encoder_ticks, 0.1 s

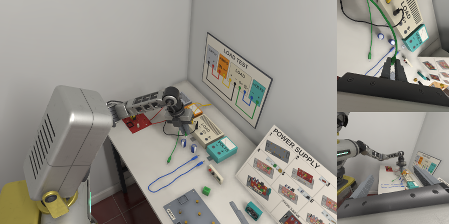R joints 51 36 -13 93 -49 87 -68, 424 -140 1271, -17 98 -7, 90 18 40, 110. L joints 38 53 -18 99 -117 99 79, 489 355 1021, 30 -13 -95, 80 -51 32, 12. Torso joints 475. Base. Camera 253 -402 1961, 14 68 -72, 98 -20 0
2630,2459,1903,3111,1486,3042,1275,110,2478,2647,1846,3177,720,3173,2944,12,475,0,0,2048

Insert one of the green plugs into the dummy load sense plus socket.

2630,2459,1903,3111,1486,3042,1275,110,2502,2679,1812,3195,640,3090,2788,0,475,0,0,2048
